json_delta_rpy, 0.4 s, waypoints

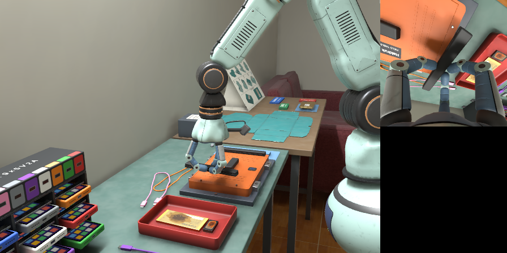R 340 141 72, 2 1 -100, 13 99 2, 18, tips 0 -22 132, 11 10 130, -11 9 130. Base. Camera 43 994 445, 37 -89 -26, -93 -37 -3

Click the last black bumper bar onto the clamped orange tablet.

{"arm": {"position": {"x": -21.6, "y": -4.0, "z": -22.0}, "rotation": {"roll": -0.5, "pitch": 0.1, "yaw": 6.8}, "grip": 0.02, "thumb": {"thumb_x": 0.0, "thumb_y": 7.5, "thumb_z": -3.3}, "index": {"index_x": -2.0, "index_y": -5.9, "index_z": -3.0}, "middle": {"middle_x": 3.4, "middle_y": -5.7, "middle_z": -3.4}}, "base": {"forward": -0.1, "left": 0.0, "turn_left": 0.0}}
